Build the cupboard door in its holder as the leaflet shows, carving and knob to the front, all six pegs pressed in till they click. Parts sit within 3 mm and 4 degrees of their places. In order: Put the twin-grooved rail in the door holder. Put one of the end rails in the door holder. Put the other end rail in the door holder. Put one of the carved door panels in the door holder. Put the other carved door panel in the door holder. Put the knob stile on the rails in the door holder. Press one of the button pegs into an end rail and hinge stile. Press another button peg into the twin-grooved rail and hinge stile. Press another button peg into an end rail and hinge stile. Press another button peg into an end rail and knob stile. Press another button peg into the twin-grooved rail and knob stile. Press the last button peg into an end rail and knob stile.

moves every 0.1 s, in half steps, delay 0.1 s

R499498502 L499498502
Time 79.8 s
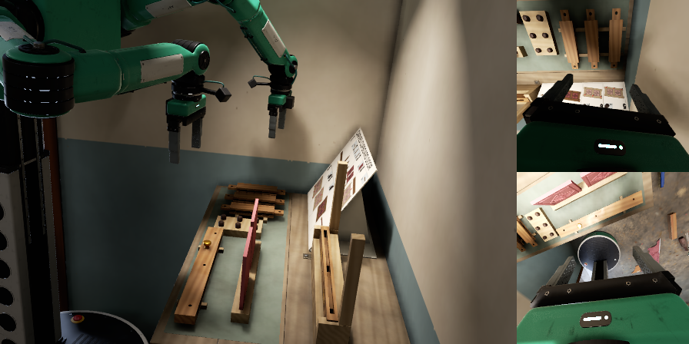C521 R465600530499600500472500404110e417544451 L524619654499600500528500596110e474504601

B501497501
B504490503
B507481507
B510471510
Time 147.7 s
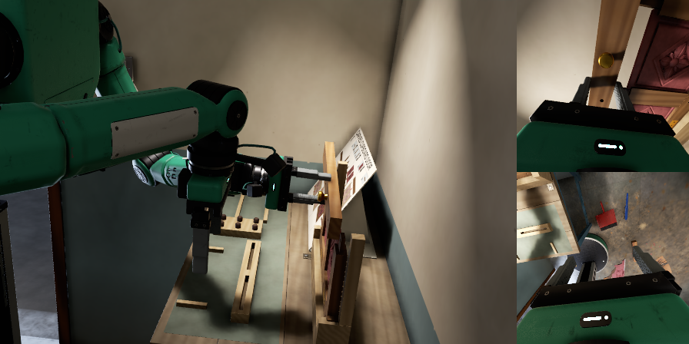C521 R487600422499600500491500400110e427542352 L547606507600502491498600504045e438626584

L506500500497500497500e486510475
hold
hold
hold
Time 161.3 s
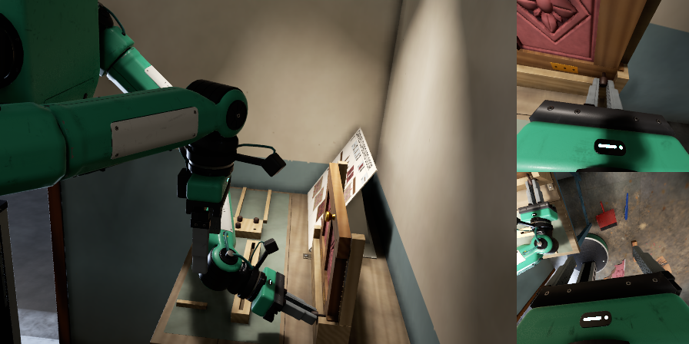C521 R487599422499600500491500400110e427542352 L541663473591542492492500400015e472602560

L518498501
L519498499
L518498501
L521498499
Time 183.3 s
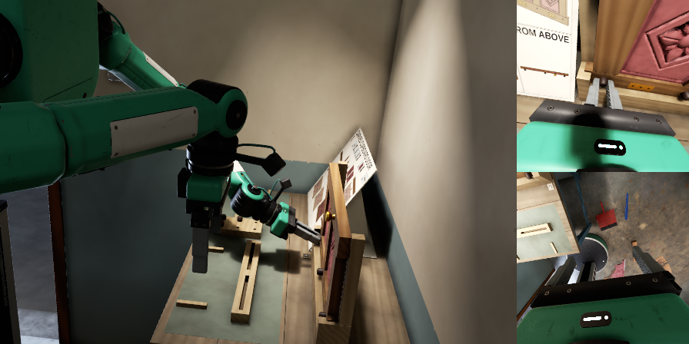C521 R487599422499600500491500400110e427542352 L552663558590543493492501400019e451596627

hold
hold
L496498501
L494498500
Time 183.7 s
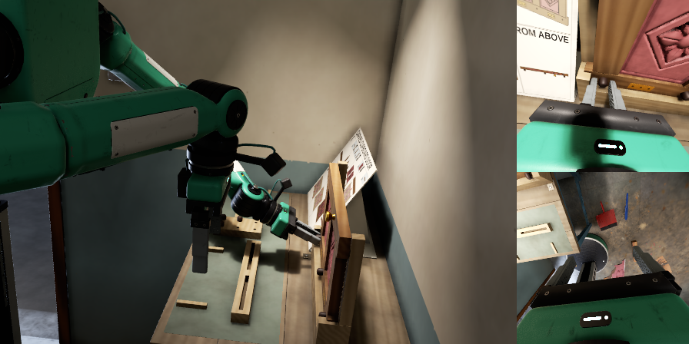C521 R487599422499600500491500400110e427542352 L552663558590543493492501400022e451596627

L489494503
L480492505499500502509
L468490510501500511500
L459490522503500519500
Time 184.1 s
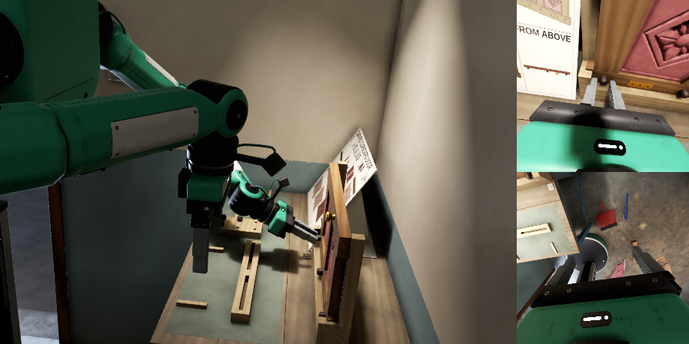C521 R487599422499600500491500400110e427542352 L550662558590544492491500400029e450596629

L447492535503500528500
L438496537502500538500
L438500543504500547500
L437504549506500554500
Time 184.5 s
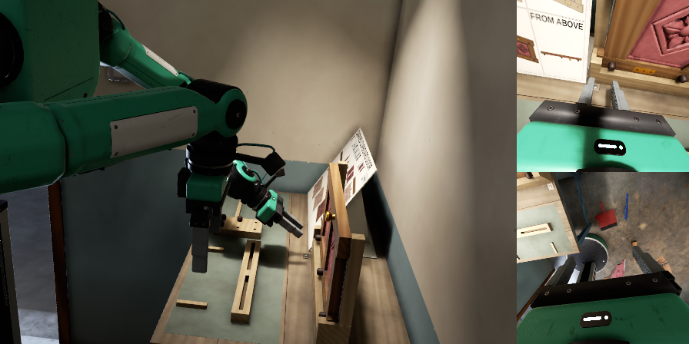C521 R487599422499600500491500400110e427542352 L539661565578562493491500400031e449586637

L436506553505500557500
L437506555504500559500
L436506559505500559500
L434506561504500561500
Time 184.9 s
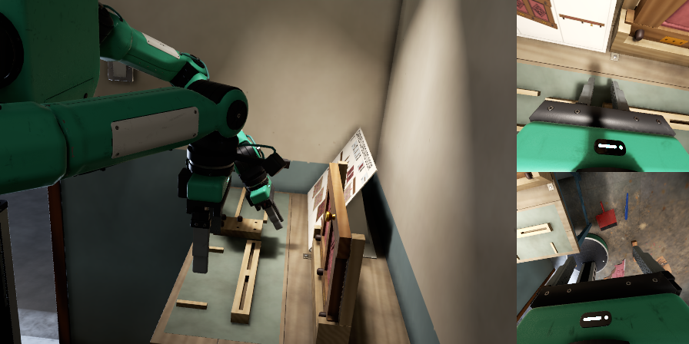C521 R487599422499600500491500400110e427542352 L525662576547588497491501400031e450572645

L436506561506500562500
L438506560506500560500
L439508558505500559500
L441510556503500557500
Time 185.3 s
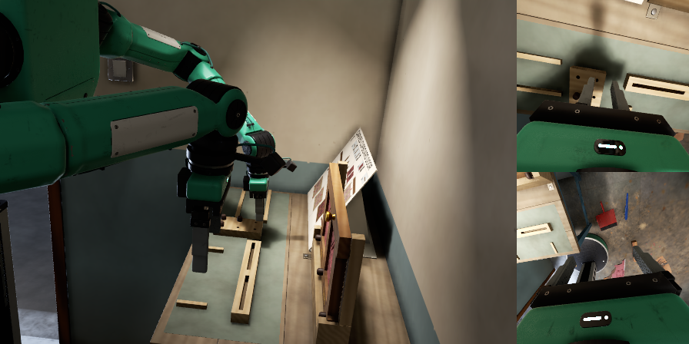C521 R487599422499600500491500400110e427542352 L511664590503600501491501400031e451565647

L449510548503502549500
L458510540503502540500
L469510531502500530500
L480508521503500519500e514504487
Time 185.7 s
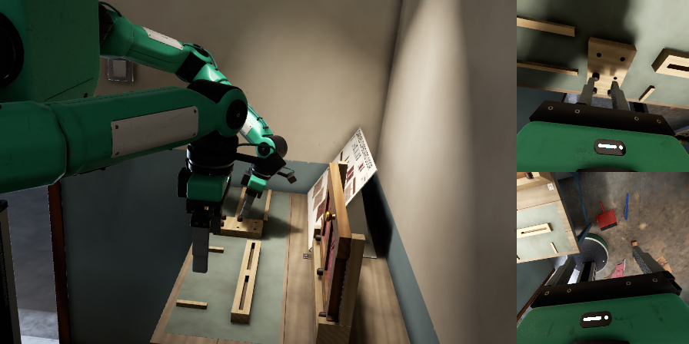C521 R487599422499600500491500400110e427542352 L500667601467594503491500400031e454566645

L488504513
L495502505501500504500
hold
L498498499
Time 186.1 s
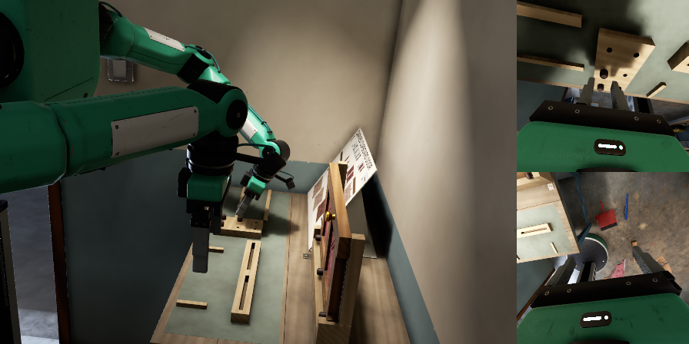C521 R487599422499600500491500400110e427542352 L497668604458591504491500400031e455567644

hold
hold
L498500499
L498504499
L498510499
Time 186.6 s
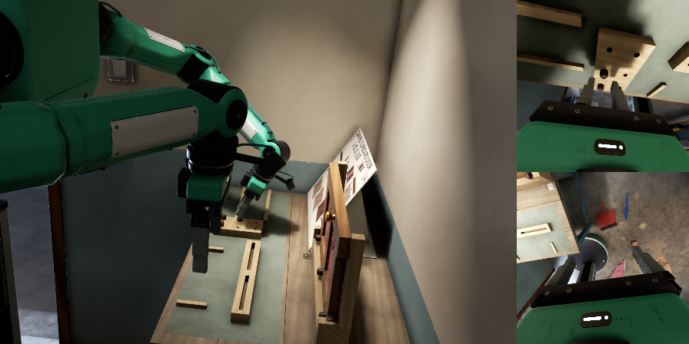C521 R487599422499600500491500400110e427542352 L497668604457590504491500400031e455567644

L498514501501500498500
L498516501
L498516499
L498510499
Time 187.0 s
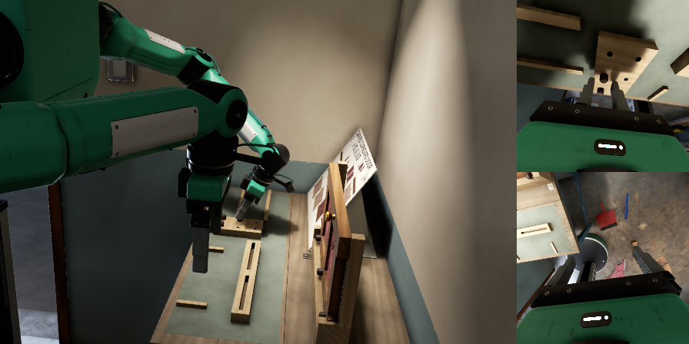C521 R487599422499600500491500400110e427542352 L497672604458591504491500400031e456568643

L498504499500500500468
hold
hold
hold
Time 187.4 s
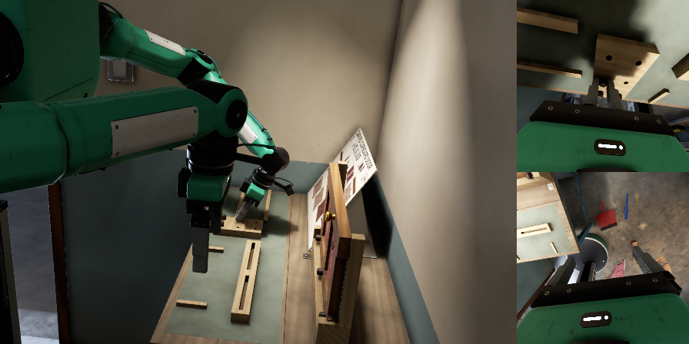C521 R487599422499600500491500400110e427542352 L497673604458591504491500400015e456569642

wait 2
L498496501
L498492501
L498486499
L498476499
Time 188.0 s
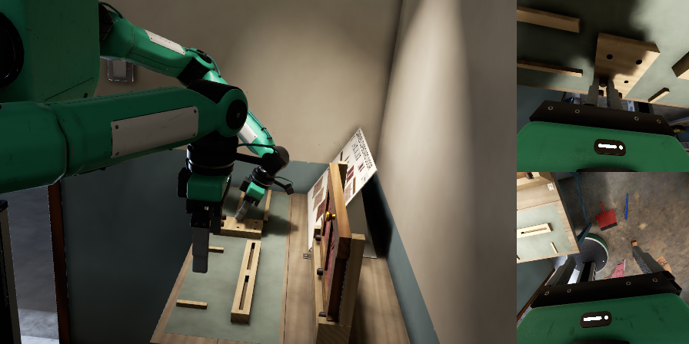C521 R487599422499600500491500400110e427542352 L497672604458591504491500400015e456569642

L499470498
L500462492501500496500
L503456482500500494500
L508452465499500487500
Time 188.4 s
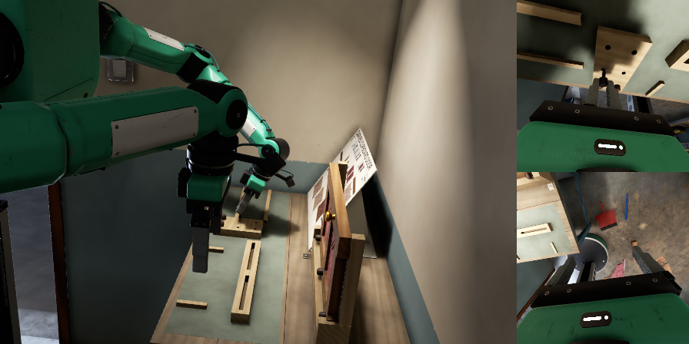C521 R487599422499600500491500400110e427542352 L498665603460592505491501400015e455566644

L511452443497500481500
L520452420497500472500e508482500
L524454403497500466500e516484494
L526456389497500460500
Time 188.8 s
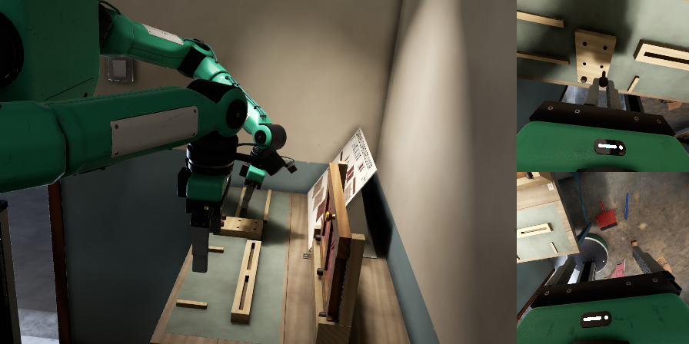C521 R487599422499600500491500400110e427542352 L502655588477597503491501400015e454562646

L529456379495500457500
L531458378495500457500
L531460378495500457500
L532460376496500455500
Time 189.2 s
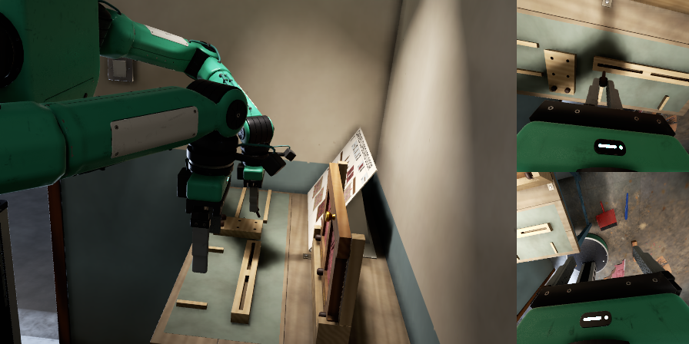C521 R487599422499600500491500400110e427542352 L509646562509600500491501400015e460563641

L532460376496500455500
L532462376495500457500
L531462378495500457500
L533460378496500455500
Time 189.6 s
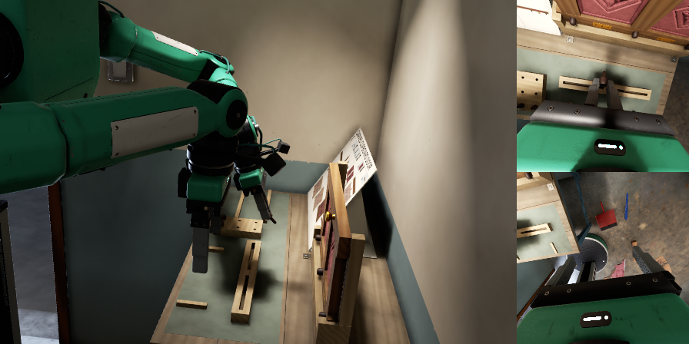C521 R487599422499600500491500400110e427542352 L516638534541591497491501400015e472569627

L533460378496500455500
L534458377496500455500
L536458377496500455500
L537460381497500458500e534512385
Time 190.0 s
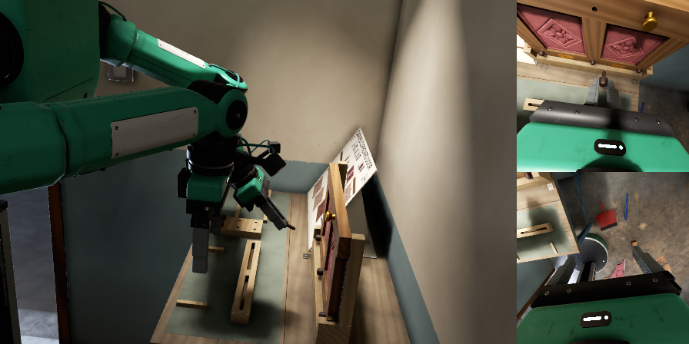C521 R487599422499600500491500400110e427542352 L524629506569572494491500400015e482576604

L535464387498500460500
L534468399497500466500
L531474417497502472500
L524480442499502481500
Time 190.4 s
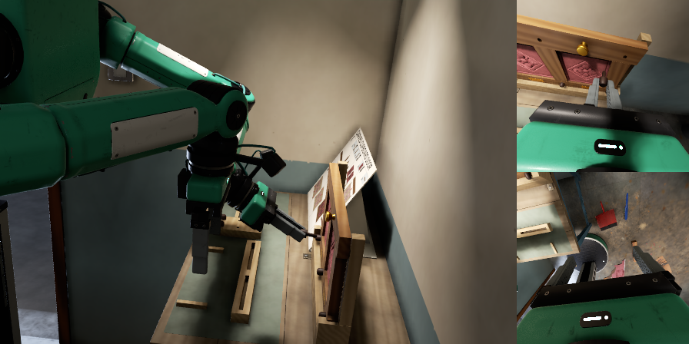C521 R487600422499600500491500400110e427542352 L532621481586550493491500400015e488579579

L518486464499500487500
L511492482
L504496495501500498500
hold
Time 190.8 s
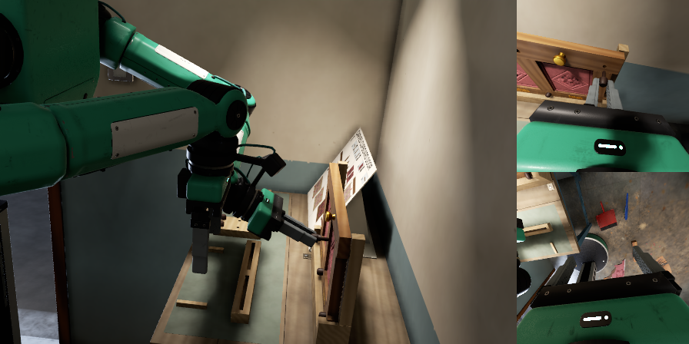C521 R487599422499600500491500400110e427542352 L536619473590543492491500400015e488579569

hold
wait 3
L496500505
hold
hold
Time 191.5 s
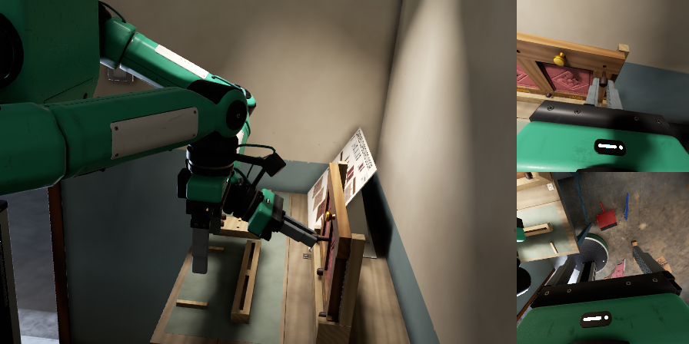C521 R487599422499600500491500400110e427542352 L536619473590543492491500400015e488579569

hold
L499498502
L502498501
L506496502
L508496502499500498500
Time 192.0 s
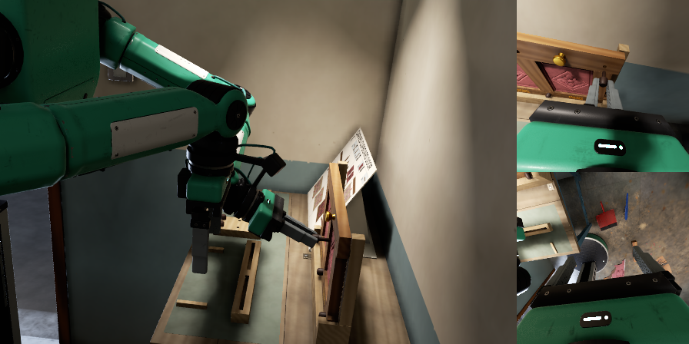C521 R487599422499600500491500400110e427542352 L537619473590543492491500400015e488579569

L512498501
L515498500
L513496499
L512498501
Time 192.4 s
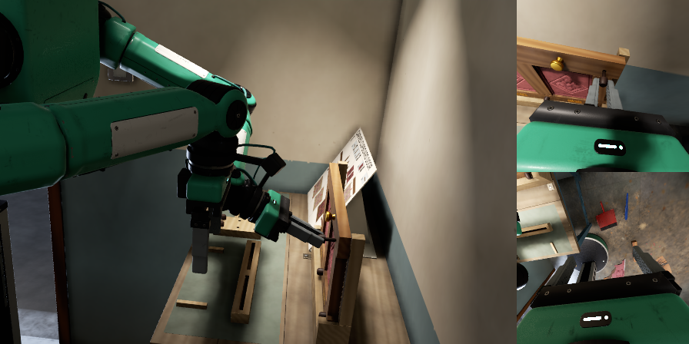C521 R487599422499600500491500400110e427542352 L540619473590542492491500400015e488578569

L514498502
L516496500
L518496501
L521496499
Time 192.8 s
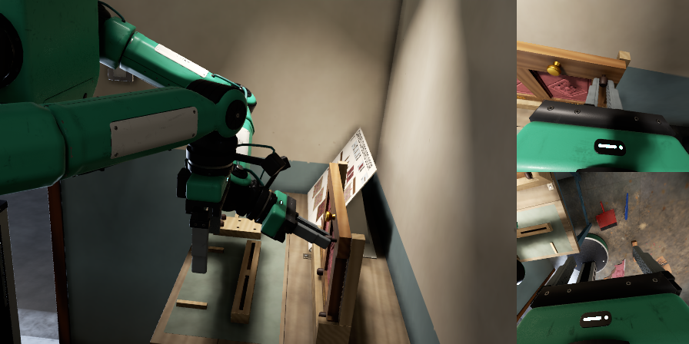C521 R487599422499600500491500400110e427542352 L543619473590542492491500400015e489578568

L519496499
L521496499
L516496500
L514496502501500498500
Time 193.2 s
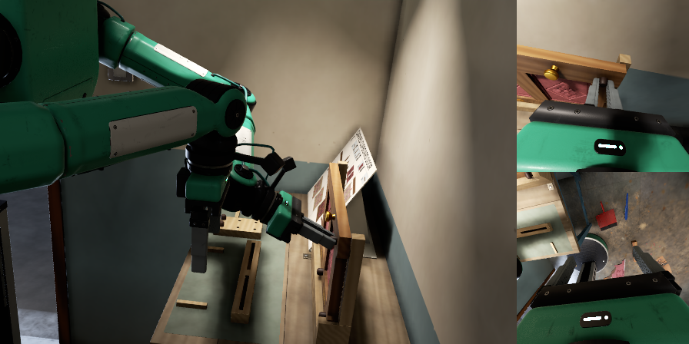C521 R487599422499600500491500400110e427542352 L545619472590543492491500400015e489577567

hold
hold
L508496502
L501496502499500498510
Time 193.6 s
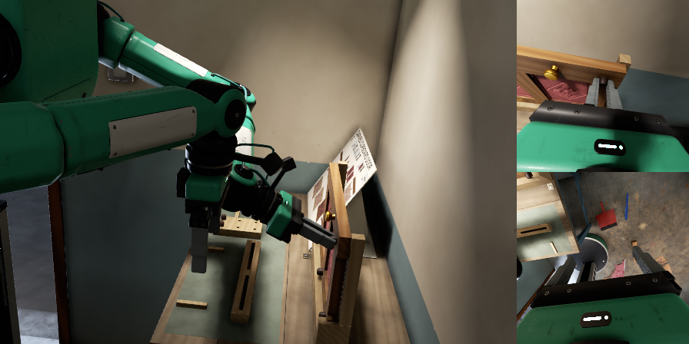C521 R487599422499600500491500400110e427542352 L545619472590543493492501400015e489577567

L499496502499500498508
hold
hold
hold
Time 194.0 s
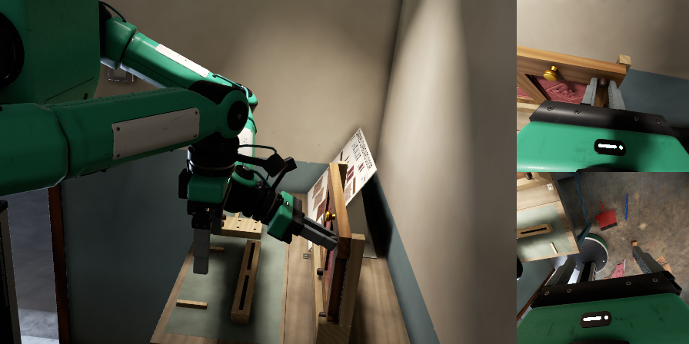C521 R488600422499600500491500400110e427542352 L546619472591542492492500400023e489577567

hold
L495496503
L488496507499500502500
L478494511501500504509
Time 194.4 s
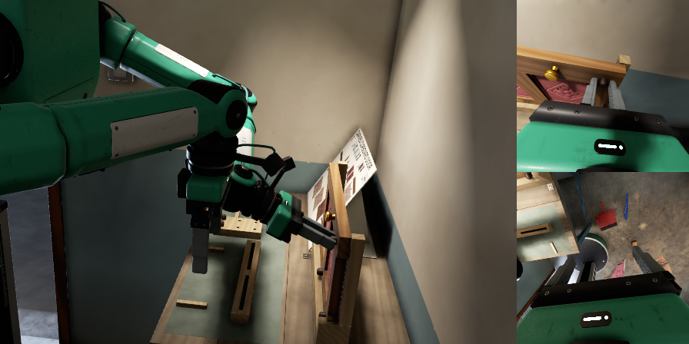C521 R487599422499600500491500400110e427542352 L545619473591542492492500400023e489577568

L467496522502500507500
L456500538501500513500
L449510557501500521500
L446520575503500528500e494496569
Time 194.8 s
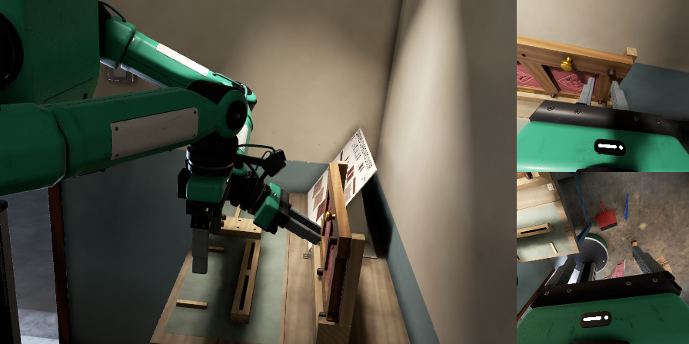C521 R487599422499600500491500400110e427542352 L537619478587549493491500400032e489577573

L444532592503500534500e489494584
L443538603504500538500
L445544609503500540500
L447546612503500542500
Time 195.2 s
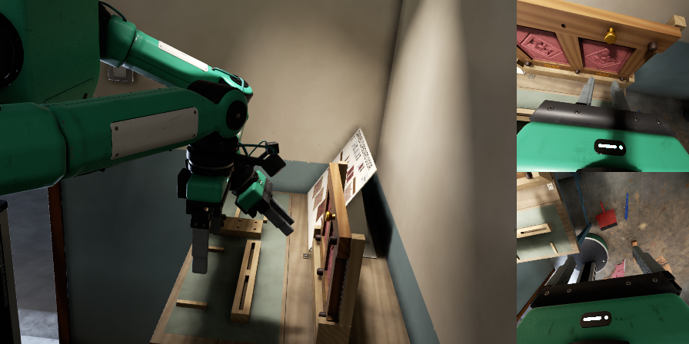C521 R487599422499600500491500400110e427542352 L525626499571570494491500400032e486577592

L448546614504498545500
L450546613505498543500
L449548612505500543500
L449546612503500542500
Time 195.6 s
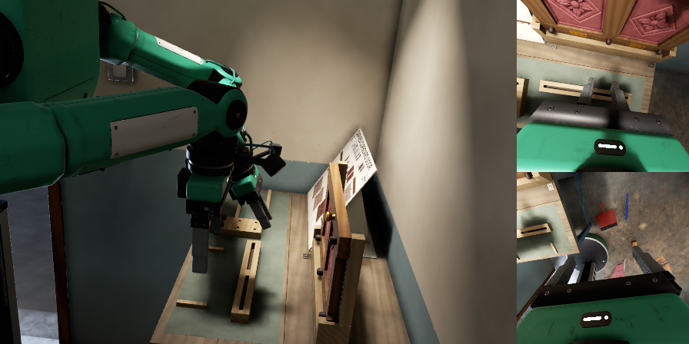C521 R487599422499600500491500400110e427542352 L514636523545589497491501400032e478575613

L451544611503500542500
L451544611503500542500
L452544609503500542500
L451546611505500543500
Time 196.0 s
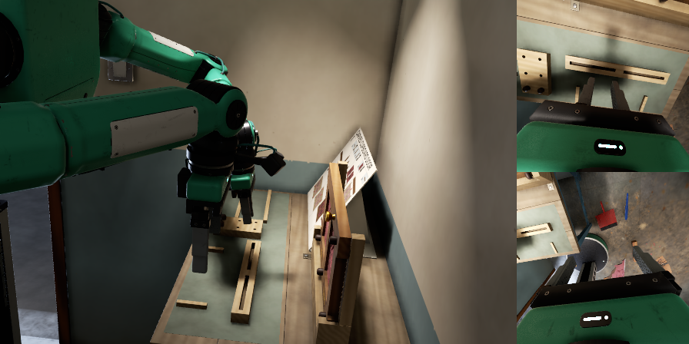C521 R487599422499600500491500400110e427542352 L503646548515599499491500400032e467570632

L451546611505500543500
L453544610503500540500
L454546606504500538500
L456546600504500538500
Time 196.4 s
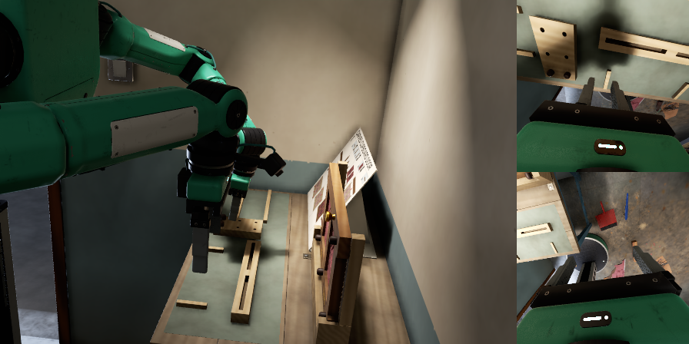C521 R487599422499600500491500400110e427542352 L493657572483599502491500400032e457567643

L462542587504500532500
L468538572503500526500
L477528554502500517500e498502501
L484518535501500511500
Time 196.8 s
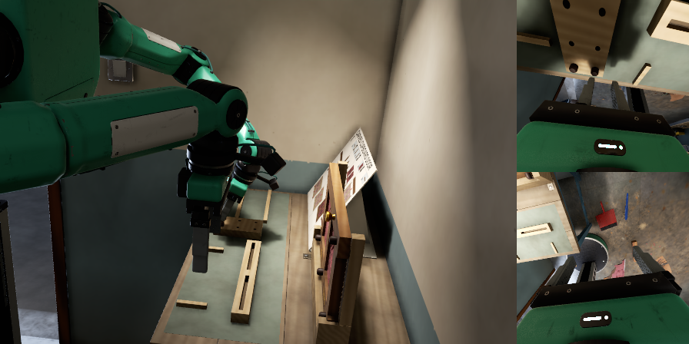C521 R487599422499600500491500400110e427542352 L485666590461592503491500400032e452568646

L490510520
L495506509
hold
hold
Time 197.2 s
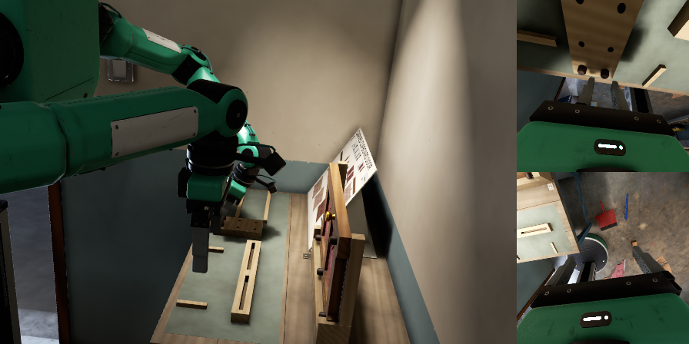C521 R487599422499600500491500400110e427542352 L484668594458591504491500400032e451568646

L498498499
hold
hold
hold
L499498498
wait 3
L498500499
L498502499
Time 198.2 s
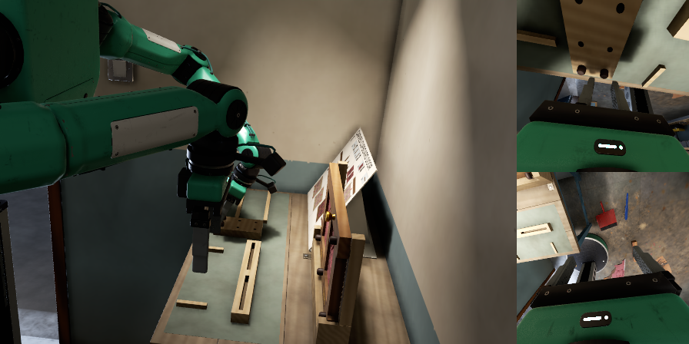C521 R487599422499600500491500400110e427542352 L484668594458591504491500400032e451568646

L498508499
L500514500
L500518500
L498516499
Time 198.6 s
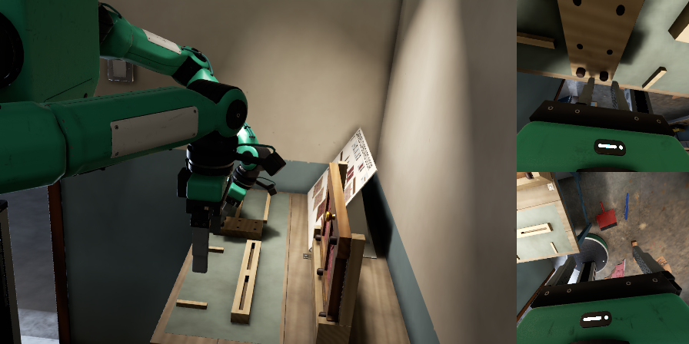C521 R487599422499600500491500400110e427542352 L484671594458591504491500400032e451569646

L498510499
L498504499500500500468
hold
hold
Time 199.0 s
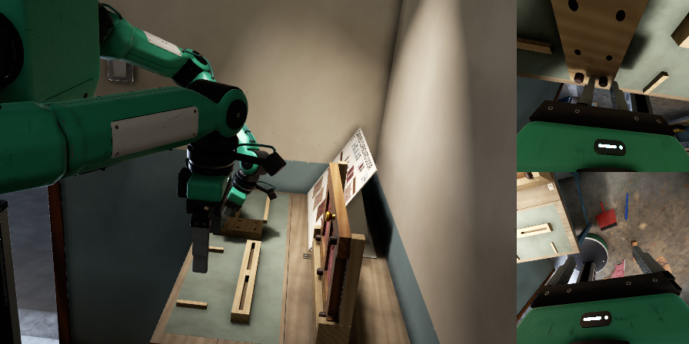C521 R487599422499600500491500400110e427542352 L484673594458591504491500400019e452570645

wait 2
L498498499
L498496499
L498492499
L498486499
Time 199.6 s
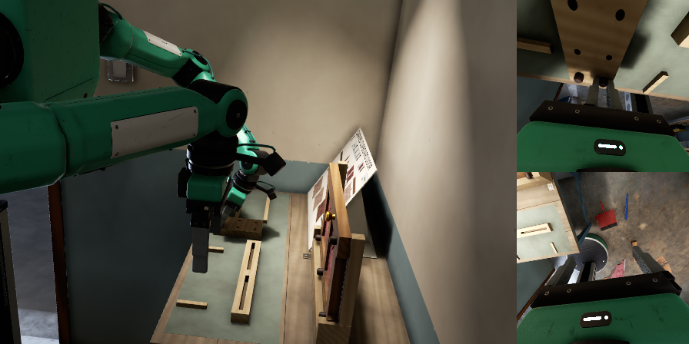C521 R487599422499600500491500400110e427542352 L484673594458591504491500400015e452570645

L498478499
L498472499
L501466496501500498500
L505460491500500494500
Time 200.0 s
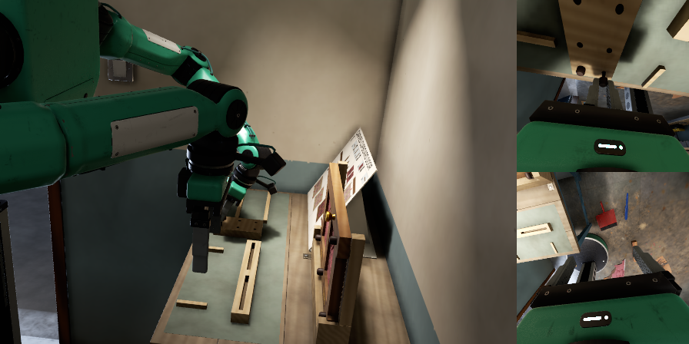C521 R487599422499600500491500400110e427542352 L484668593458591504491500400015e451568646

L512454480500500485500
L522450465498500479500
L535446447496500468500
L544446431497500458500
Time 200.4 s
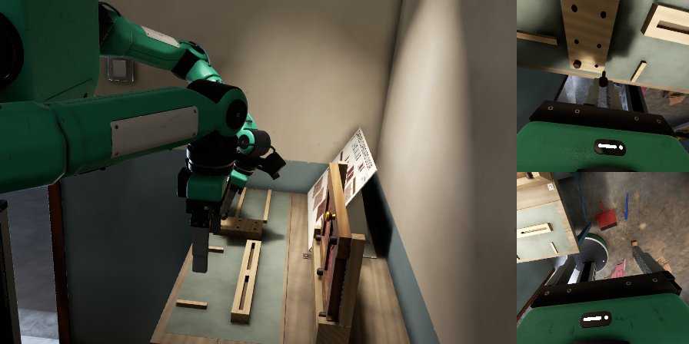C521 R487599422499600500491500400110e427542352 L488658587471596503491500400015e450564649

L551446419497500451500e519490491
L561444407494500446500
L564446403493500444500
L564448401493500442500
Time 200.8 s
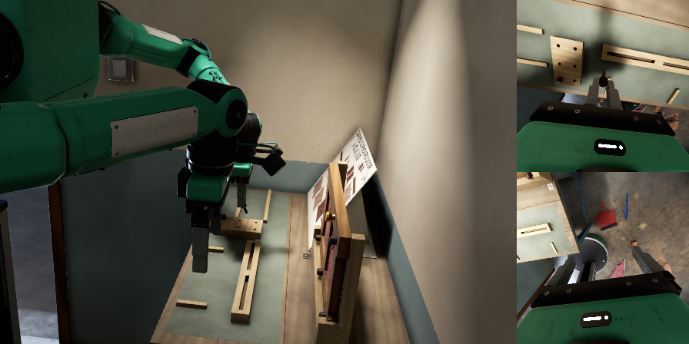C521 R487599422499600500491500400110e427542352 L501646569509600500491501400015e453562647

L566448404495500443500
L566448404495500443500
L566448402495500443500
L566448402495500443500
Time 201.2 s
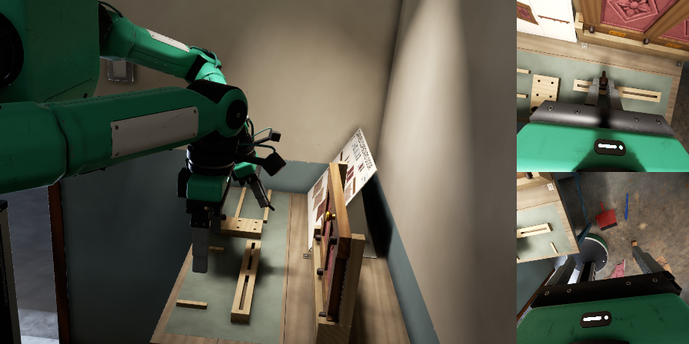C521 R487599422499600500491500400110e427542352 L516635547550587496491500400015e462568638

L569450407495500443500
L568452411496500445500
L559458421496500453500
L551466435496500462500
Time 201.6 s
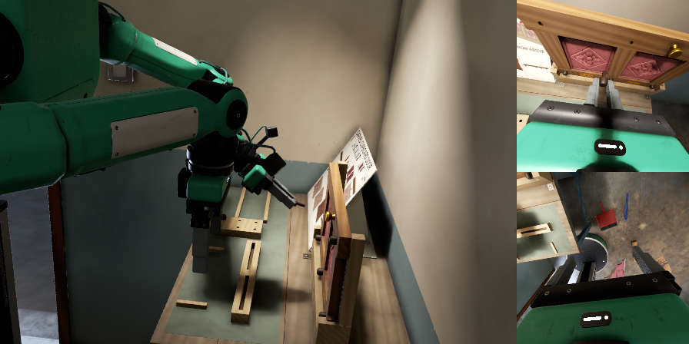C521 R487599422499600500491500400110e427542352 L531624526580559493491500400015e471577622

L539476455497500472500
L526484472500500484500
L514492487501500490500
L507496496
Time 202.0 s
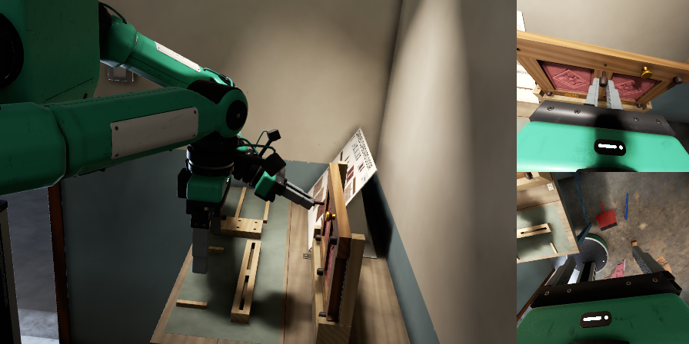C521 R487599422499600500491500400110e427542352 L539619516590544492491500400015e476581612

hold
hold
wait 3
L497500503
hold
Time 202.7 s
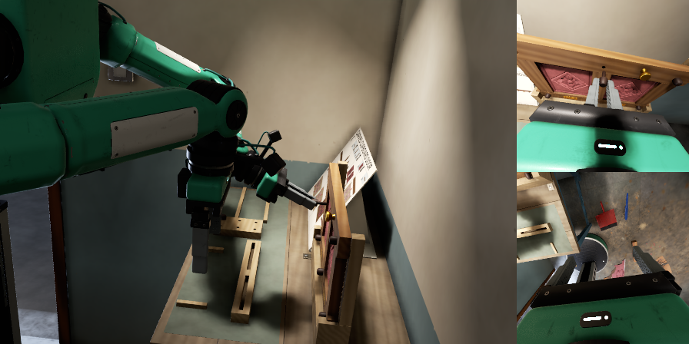C521 R487599422499600500491500400110e427542352 L540619516590543492491500400015e476581611

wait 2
L499498504
L501498502
L506498502
L510498503
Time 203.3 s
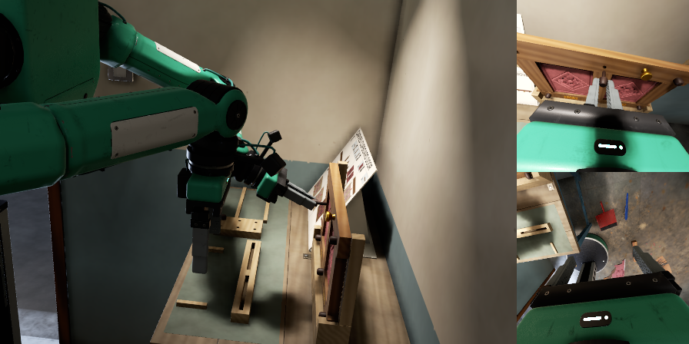C521 R487599422499600500491500400110e427542352 L540619516590543492491500400015e476581611

L514498502
L515498500
L515498500
L516498500
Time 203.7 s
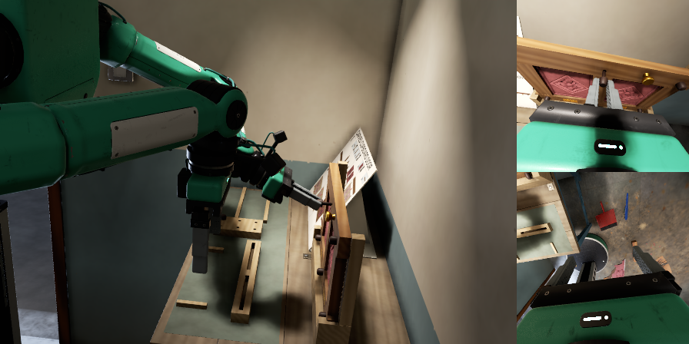C521 R487599422499600500491500400110e427542352 L544619516590543492491500400015e477580610

L520498501
L523498500
L520498501
L520498501
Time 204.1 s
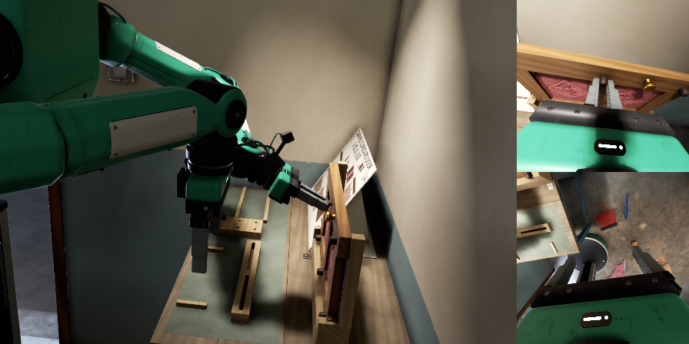C521 R487599422499600500491500400110e427542352 L547619516590543492491500400015e478580609

L518498501
hold
L514498502
hold
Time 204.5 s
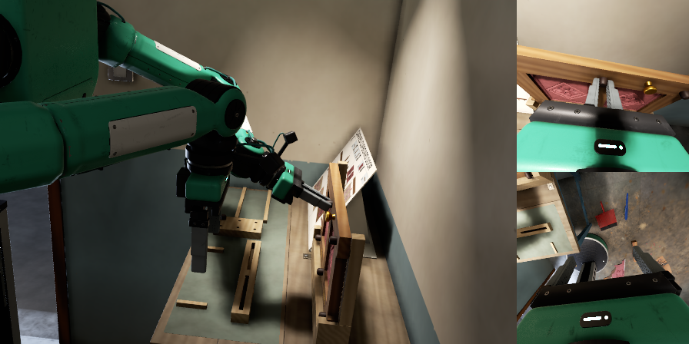C521 R487599422499600500491500400110e427542352 L549619515590543492491500400015e478580609

hold
L506498502
L499498502501498498510e502496499
L499498504501500498508
L499498502500500500500
